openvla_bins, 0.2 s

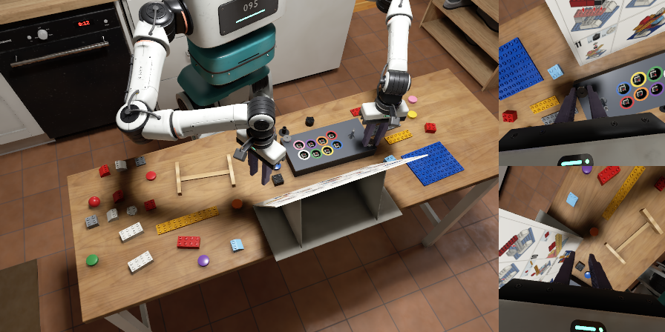R 29 26 1055, 1 56 83, -72 -58 39, 34. L 399 -82 1232, 1 56 83, -99 10 -6, 27. Base. Camera 1046, -1 -55 -83

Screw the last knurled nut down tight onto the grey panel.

128 128 128 128 128 128 68 128 128 128 128 129 129 83 128 128 128
